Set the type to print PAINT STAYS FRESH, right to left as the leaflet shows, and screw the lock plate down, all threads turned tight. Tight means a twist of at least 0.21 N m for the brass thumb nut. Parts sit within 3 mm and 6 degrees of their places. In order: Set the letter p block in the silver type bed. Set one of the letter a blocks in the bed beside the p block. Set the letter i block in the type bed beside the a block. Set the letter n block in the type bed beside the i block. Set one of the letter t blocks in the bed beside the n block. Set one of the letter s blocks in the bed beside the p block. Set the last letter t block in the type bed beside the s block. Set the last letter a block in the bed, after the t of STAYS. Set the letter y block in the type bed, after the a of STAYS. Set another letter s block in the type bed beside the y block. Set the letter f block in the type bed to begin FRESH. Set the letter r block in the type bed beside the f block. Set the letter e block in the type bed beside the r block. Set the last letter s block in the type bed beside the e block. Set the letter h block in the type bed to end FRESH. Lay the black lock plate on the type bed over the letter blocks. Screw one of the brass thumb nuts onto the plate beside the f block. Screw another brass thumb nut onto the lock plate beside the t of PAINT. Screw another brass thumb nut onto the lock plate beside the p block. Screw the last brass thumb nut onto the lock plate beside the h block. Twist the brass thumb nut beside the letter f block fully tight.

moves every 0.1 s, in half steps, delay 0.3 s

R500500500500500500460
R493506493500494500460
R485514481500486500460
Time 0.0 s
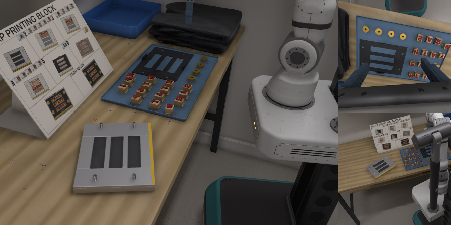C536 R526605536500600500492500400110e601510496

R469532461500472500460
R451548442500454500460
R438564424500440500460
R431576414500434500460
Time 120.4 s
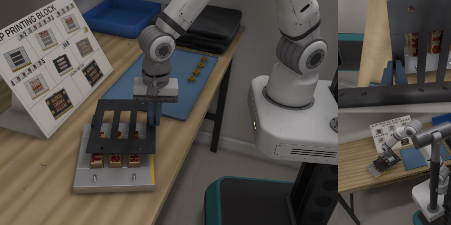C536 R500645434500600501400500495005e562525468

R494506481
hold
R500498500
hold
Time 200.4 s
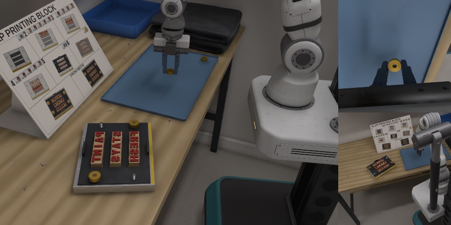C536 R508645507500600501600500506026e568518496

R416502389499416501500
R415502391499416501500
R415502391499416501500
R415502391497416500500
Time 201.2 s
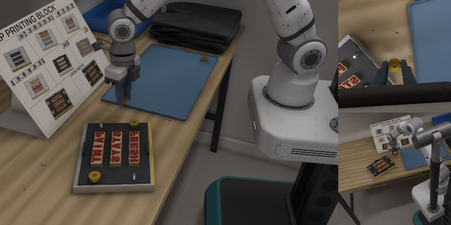C536 R472645459501600500524500597026e545533477

R482508481499484501500
R496504493
hold
R500500500500500500500
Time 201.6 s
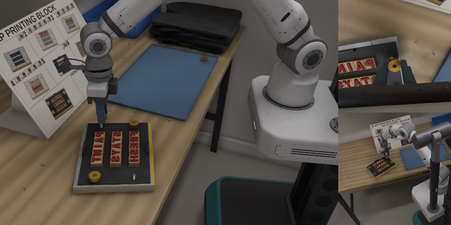C536 R464648448501600500496500600026e539541471

hold
R501502501
R503504500
R503508500
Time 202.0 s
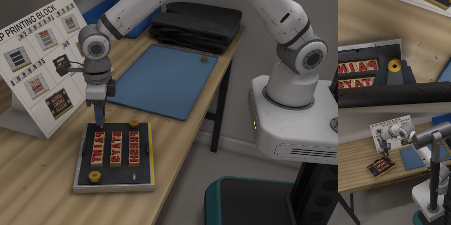C536 R464648448500600499495501600026e539541471

R501512499
R500512500
R500510500
R500508500
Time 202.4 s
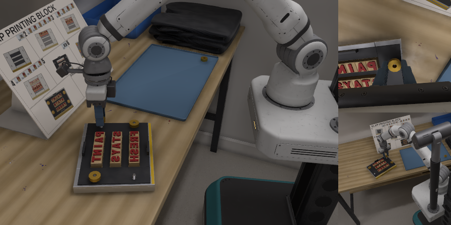C536 R464650448500600499495501600026e538541471

R500508500
hold
hold
R500502500500528500490
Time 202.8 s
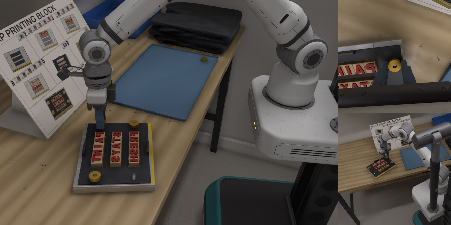C536 R464652448500600500495501600026e538542470

R500502500500558500500
R500502500500590500500
R500502500500610500500
R500502500499622499500
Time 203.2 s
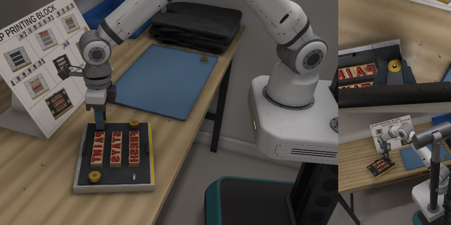C536 R464652448500600499514501599026e538542470

R499502499499626499500
R499502499500626500500
R499502499500624500500
R499502499500624500500
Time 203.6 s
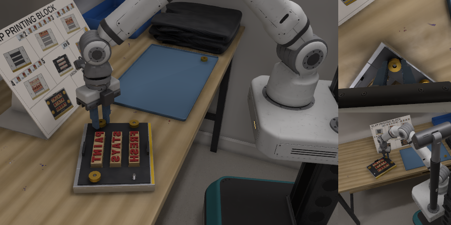C536 R464652448500600499588500548026e537542470

R499502499500626500500
R500502500499626499500
R499502501499626499500
R499502501500626500500
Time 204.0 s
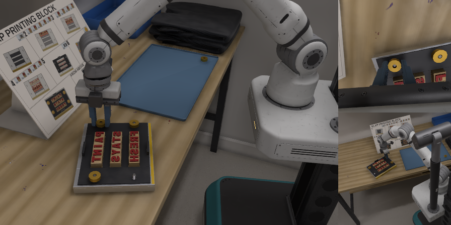C536 R464652448500600500596500473026e538542470

R499502501500626500500
R499502501499626499500
R499502501499624499500
R499502501500624500500
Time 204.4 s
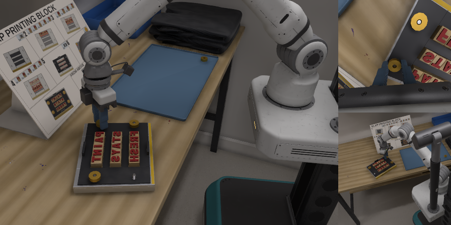C536 R464652448500600500529500404026e538542470

R499502501500626500500
R499502501500626500500
R499502501500624500500
R500502500500624500500
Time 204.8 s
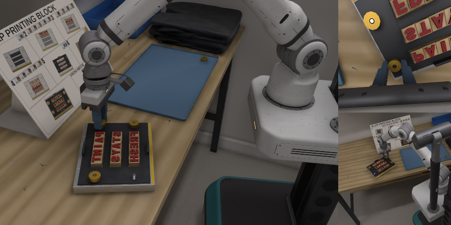C536 R464652448500600500454500411026e537542470

R500502500500626500500
R500502500500626500500
R500502500500626500500
R500502500500624500500
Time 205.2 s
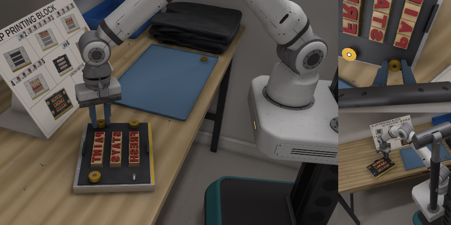C536 R464652448500600500400500490026e537542470

R500502500500620500500
R500502500500602500500
R500502500500578500500
R500502500500544500500
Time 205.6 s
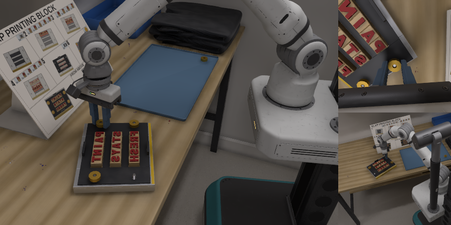C536 R464652448500600500421500562026e537542470

R500502500500518500500
hold
hold
R500502500500498500510
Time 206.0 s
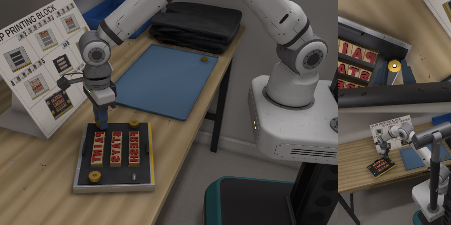C536 R464652448500600500449500586026e537542470

R500502500500498500508
hold
hold
R500500500500496500500
R500498500500474500500
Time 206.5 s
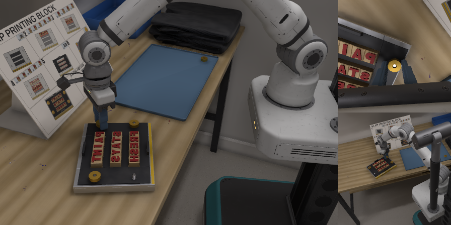C536 R464652448500600500449500586034e537542470

R500498500500444500500
R500498500500412500500
R500498500500390500500
R500500500500380500500
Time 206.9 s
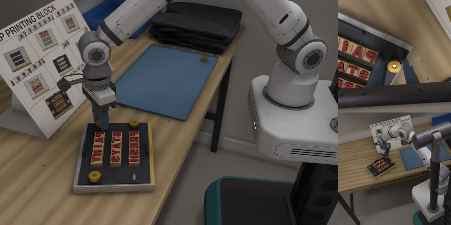C536 R464652448500600500434500575034e537542470

R500500500499378501500
R500500500500376500500
R500498500500376500500
R500500500500376500500
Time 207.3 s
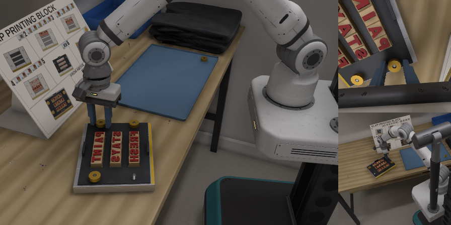C536 R464652448500600500400500503034e537542470

R500500500500378500500
R500500500500378500500
R500500500500376500500
R500500500500376500500
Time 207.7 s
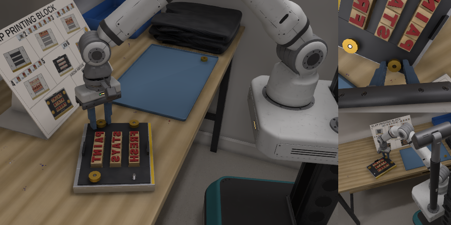C536 R464652448500600500443500418034e537542470

R500500500500376500500
R501498499500376500500
R501498501500376500500
R501500501500378500500
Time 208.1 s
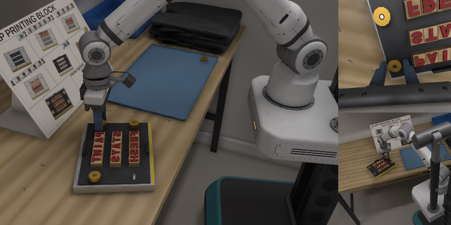C536 R464652448500600500527500404034e537542470

R500500500500378500500
R500500500500376500500
R500498500500376500500
R500500500500376500500
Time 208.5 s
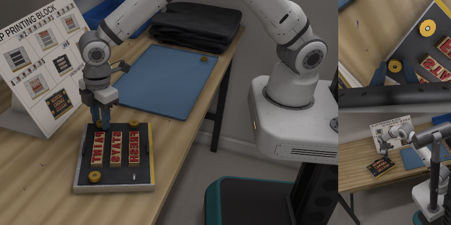C536 R464652448500600499586499449034e537542470

R500500500500378500500
R500500500499378501500
R500500500499376501500
R500500500500376500500
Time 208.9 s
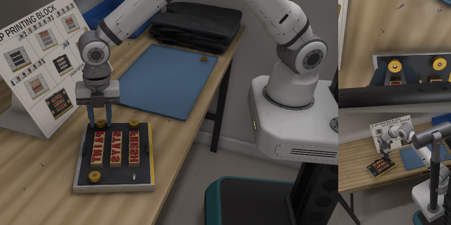C536 R464652448501600500594499534034e537542470

R501500499500380500500
R501498499500398500500
R500498500499424501483
R500500500499458501500
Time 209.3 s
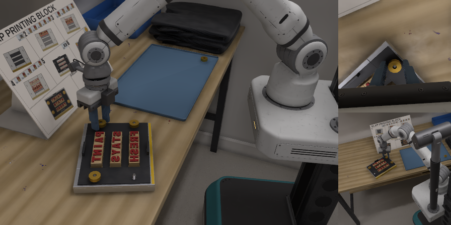C536 R464652448501600500525500597034e537542470

R501500501500484500500
hold
hold
hold
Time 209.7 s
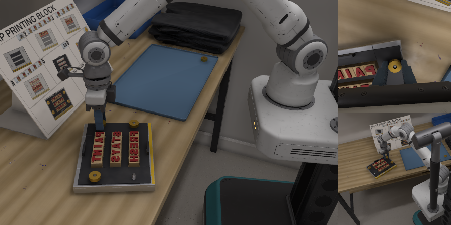C536 R464652448500600500498500600026e537542470

R500500500500528500500
R500500500500558500500
R500500500500588500500
R500500500500610500500
R500500500500622500500
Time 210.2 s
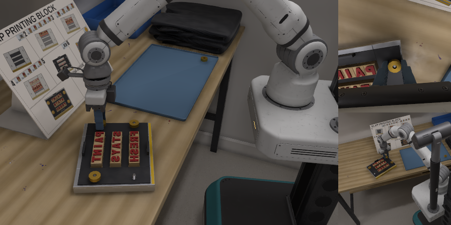C536 R464652448500600499518501598026e537542470

R500500500501624499500
R500500500501622499500
R500500500500622500500
R500500500500624500500
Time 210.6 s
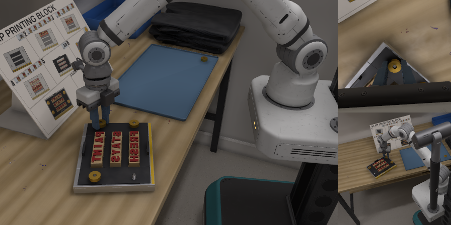C536 R464652448500600499578500563026e537542470

R499500499500624500500
R499500499500624500500
R499500499500624500500
R499500499499624499500
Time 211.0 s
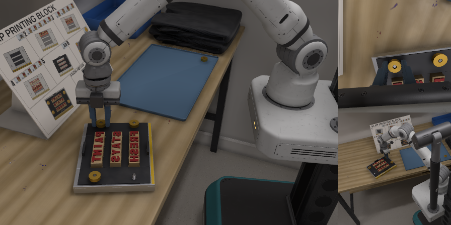C536 R464652448500600500595500470026e537542470

R499500499499624499500
R499500499500624500500
R497500500500624500500
R497500500500624500500
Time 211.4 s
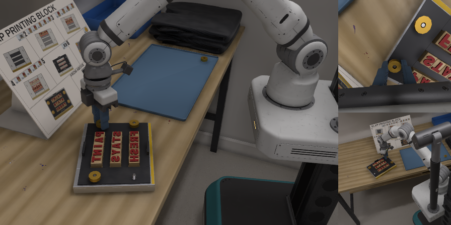C536 R464652448500600500538500407026e537542470

R497500500500624500500
R499500501500624500500
R499500501500624500500
R499500501500624500500
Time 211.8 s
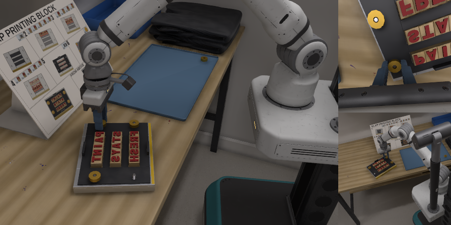C536 R464652448500600500462500407026e537542470

R499500501500622500500
R499500501500622500500
R499500501500624500500
R499500501500624500500
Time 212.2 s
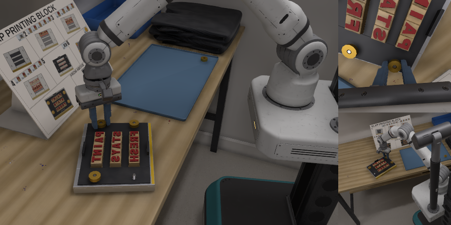C536 R464653448500600500405500470026e537542470

R499500501500620500500
R500500500500602500500
R500500500500578500500
R500498500500544500500
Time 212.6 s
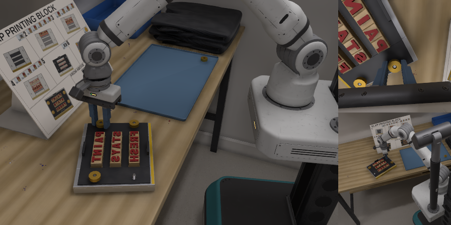C536 R464653448500600500422500562026e537542470

hold
hold
hold
hold
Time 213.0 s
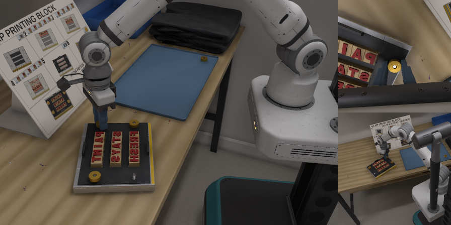C536 R464653448500600500449500586026e537542470

hold
hold
R503498500
hold
hold
R503498500500500500510
R503498500500500500508
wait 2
R500498500500496500500
R500500500500474500500
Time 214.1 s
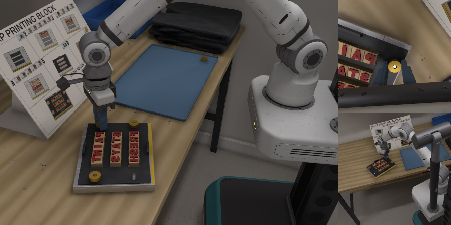C536 R464653448500600500449500586031e537542470

R500500500500446500500
R500500500500414500500
R500500500500390500500
R500500500500378500500
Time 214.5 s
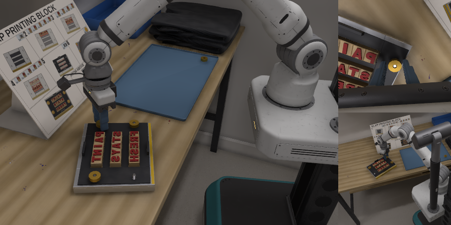C536 R464652448500600500439500579034e537542470

R500500500500376500500
R500498500500376500500
R501498501500378500500
R501498501500378500500
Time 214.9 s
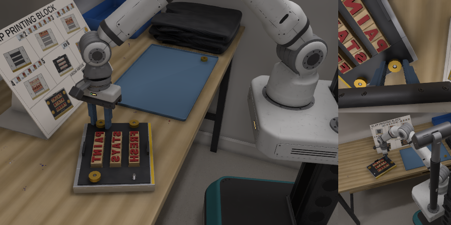C536 R464652448500600500400500503034e537542470

R500500500500376500500
R500500500500376500500
R500500500500376500500
R500500500500376500500
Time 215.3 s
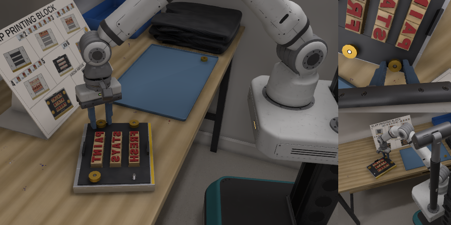C536 R464652448500600500426500433034e537542470

R500500500500378500500
R500500500500378500500
R500498500500376500500
R500498500500376500500
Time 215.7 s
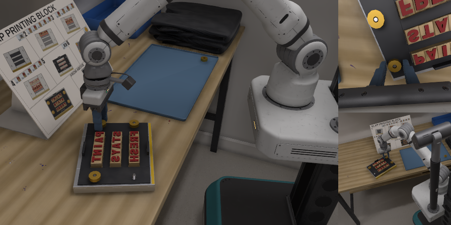C536 R464652448500600499505499400034e537542470

R501500499500376500500
R501500499500376500500
R500500500500378500500
R500500500499378501500
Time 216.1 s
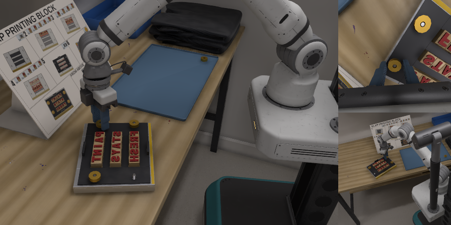C536 R464652448500600500586499449034e537542470

R501500501499376501500
R501498501500376500500
R500498500501376501500
R500500500500376500500
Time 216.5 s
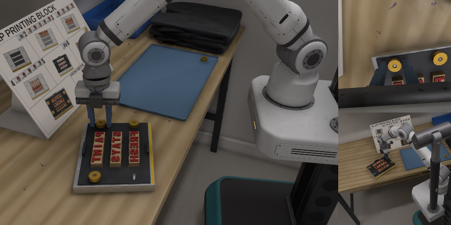C536 R464652448500600499597500523034e537542470

R500500500500380500500
R500500500499400501500
R500500500499424501483
R500498500500456500500
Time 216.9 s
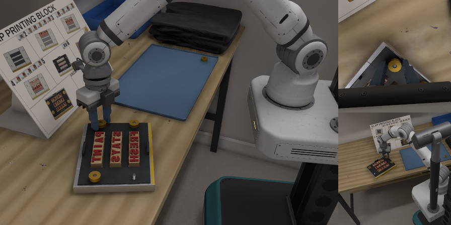C536 R464652448501600500544500590034e537542470

R500500500
hold
hold
hold
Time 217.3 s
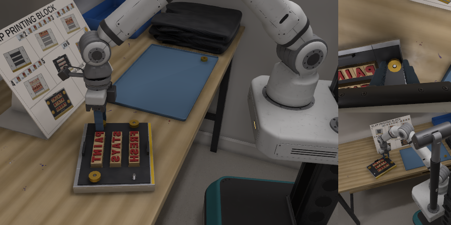C536 R464652448500600500499500600026e537542470

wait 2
R501500499500528500500
R501500499500558500500
R501500499500588500500
R501500499500610500500
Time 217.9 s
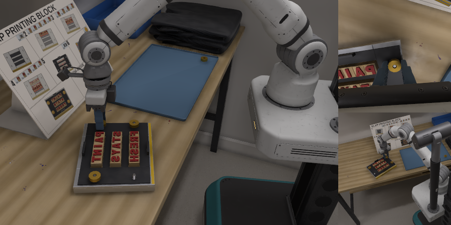C536 R464652448500600500500500600026e537542470

R501500499500622500500
R501500499500624500500
R501500499500624500500
R501500499500626500500
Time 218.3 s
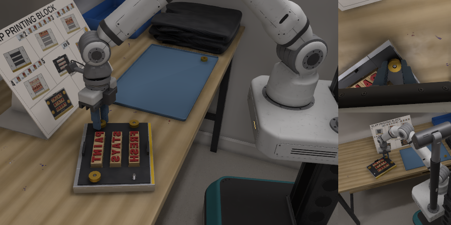C536 R464652448500600500570500572026e537542470

R501500499500626500500
R501500499500624500500
R501500499500624500500
R501500499500626500500
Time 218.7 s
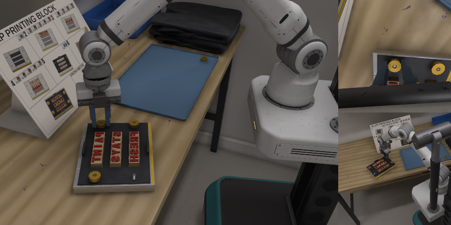C536 R464652448500600500600500503026e537542470

R500500500499626499500
R500500500499624499500
R500500500500624500500
R500500500500624500500
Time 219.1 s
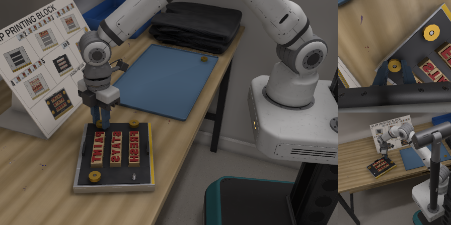C536 R464652448500600500557500418026e537542470

R500500500499624499500
R500500500499624499500
R500500500500624500500
R500500500500622500500
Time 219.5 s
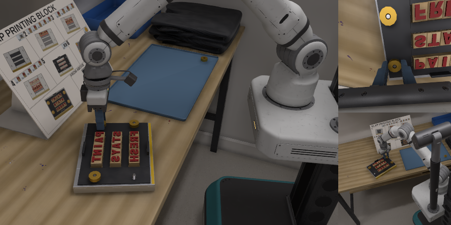C536 R464652448500600500484500401026e537542470

R500500500500622500500
R500500500500624500500
R500500500500624500500
R500500500500624500500
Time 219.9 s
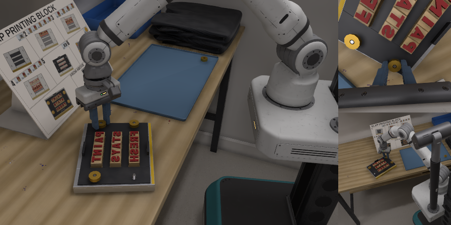C536 R464652448500600500409500459026e537542470

R500500500500624500500
R500500500500620500500
R500500500500600500500
R500500500499576499500
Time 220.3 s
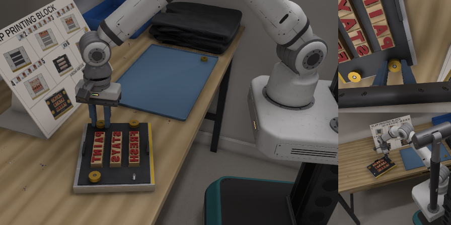C536 R464652448500600500410500544026e537542470

R500500500499544499500
hold
hold
hold
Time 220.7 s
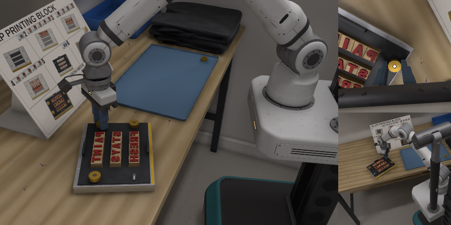C536 R464652448500600500448500585026e537542470

hold
hold
R501502499
hold
hold
R501502499500500500510
R501502499500500500508
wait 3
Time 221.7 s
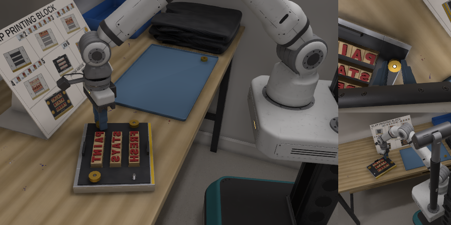C536 R464652448500600500449500586026e537542470

hold
R501500501500486500500
R501500501500462500500
R499498501500434500500
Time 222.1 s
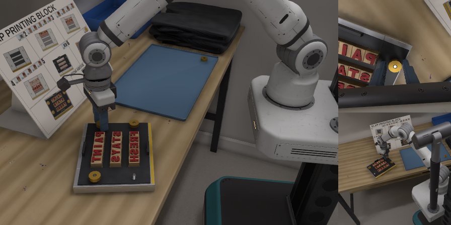C536 R464653448500600500449500586034e537542470

R500498500500408500500
R500500500500392500500
R500500500500386500500
R500500500500384500500
